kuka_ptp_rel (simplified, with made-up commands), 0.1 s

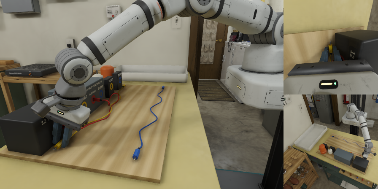R joints -37 72 50 -18 44 -41, 717 435 30, 34 -1 -94, 94 -2 34, 17. Torso joints 543. Base. Camera 410 803 308, 18 -93 -33, -98 -19 -2

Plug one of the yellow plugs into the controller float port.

PTP_REL {A1 0.02, A2 0.01, A3 -0.01, A4 0.05, A5 0.05, A6 -0.07}
GRIP(0.0)
